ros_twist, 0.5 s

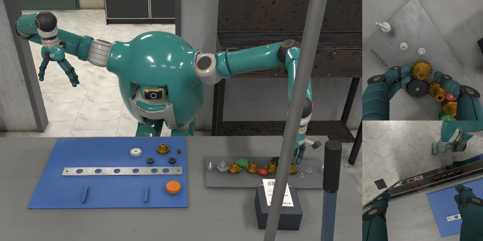R 301 -319 211, 0 0 -100, 0 100 0, 126, tips 0 -75 146, 12 74 147, -12 74 147. L 390 593 48, -1 3 -100, 90 -44 -2, 46, tips 0 32 145, 12 -31 147, -12 -32 147. Base. Camera 1439 471 902, -80 -21 -56, -25 97 0

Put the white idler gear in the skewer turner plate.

right_twist: {linear: {x: 0.000, y: 0.000, z: 0.000}, angular: {x: 0.00, y: 0.00, z: 0.00}}
right_gripper: {position: 0.126}
right_thumb: {thumb_x: 0.000, thumb_y: 0.000, thumb_z: 0.000}
right_index: {index_x: 0.000, index_y: 0.000, index_z: 0.000}
right_middle: {middle_x: 0.000, middle_y: 0.000, middle_z: 0.000}
left_twist: {linear: {x: 0.009, y: -0.167, z: 0.081}, angular: {x: -0.02, y: 0.00, z: -0.20}}
left_gripper: {position: 0.047}
left_thumb: {thumb_x: 0.000, thumb_y: 0.000, thumb_z: 0.000}
left_index: {index_x: 0.000, index_y: 0.000, index_z: 0.000}
left_middle: {middle_x: 0.000, middle_y: 0.000, middle_z: 0.000}
cmd_vel: {linear: {x: 0.000, y: 0.000}, angular: {z: 0.000}}
